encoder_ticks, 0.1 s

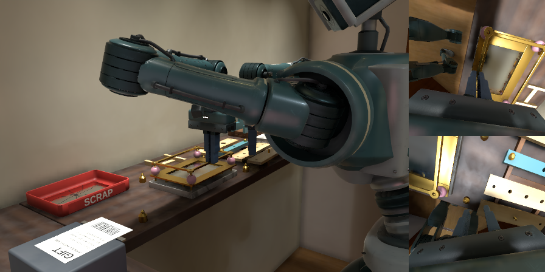R joints 94 31 -86 122 -84 93 -122, 337 -69 910, 0 0 -100, 55 -83 0, 32. L joints 110 37 -100 123 104 -83 -4, 350 102 923, 0 0 -100, 100 3 0, 5. Torso joints 302. Base. Camera -194 821 1191, 60 -76 -23, -79 -62 -2
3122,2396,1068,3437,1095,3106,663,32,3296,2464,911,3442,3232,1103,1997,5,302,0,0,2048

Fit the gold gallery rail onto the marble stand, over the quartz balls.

3122,2396,1068,3437,1095,3106,663,32,3285,2464,903,3446,3216,1111,2002,0,302,0,0,2048
